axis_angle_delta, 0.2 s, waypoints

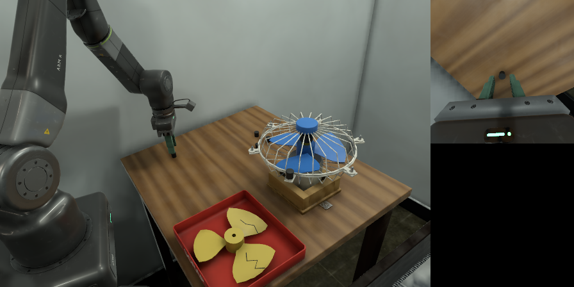R 384 303 43, 0 0 -100, -31 -95 0, 33. Camera 308 -524 571, 22 81 -55, 94 -33 -11

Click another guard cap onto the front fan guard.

position: 0.0 0.0 -1.3
